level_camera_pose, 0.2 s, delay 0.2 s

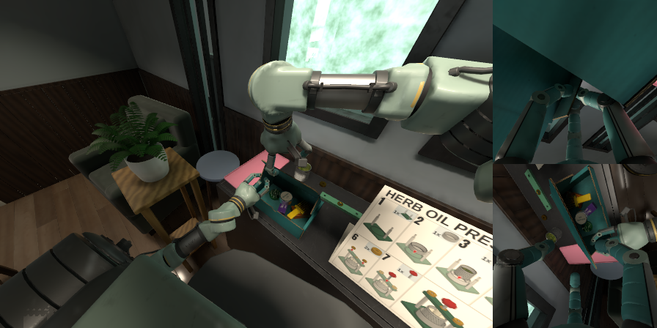R 109 313 362, 27 92 29, -95 22 20, 70, tips 0 -44 146, 37 22 147, -37 22 147. L 65 490 446, 59 9 80, -38 91 18, 0, tips 0 5 147, 9 -5 147, -5 -4 146. Base. Head 27 42. Camera 607, 0 68 74, 100 0 0
R527578340527592529405522520070t500500500i500500500m500500500 L516623362559509580462591518000t500500500i500500500m500500500 B500500500 E500500

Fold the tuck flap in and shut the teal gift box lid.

R530583356528591531405521525071i500500499m499500500 L516623361559508580462591518010t500484490i479511486m517511487
